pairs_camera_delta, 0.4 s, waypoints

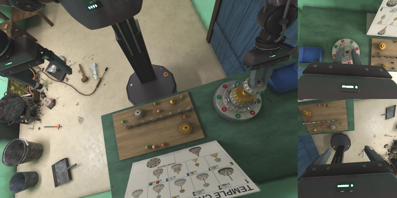R -289 -66 427, 19 31 93, -95 28 10, 110. L 385 -63 513, 28 72 64, -95 28 10, 28. Base. Camera 778, -19 -31 -93

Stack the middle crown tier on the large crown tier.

R: position x=+0 y=+0 z=+0 | L: position x=+1 y=+1 z=+6 grip=-28 | base forward=+0 left=+0 turn_left=+0.0
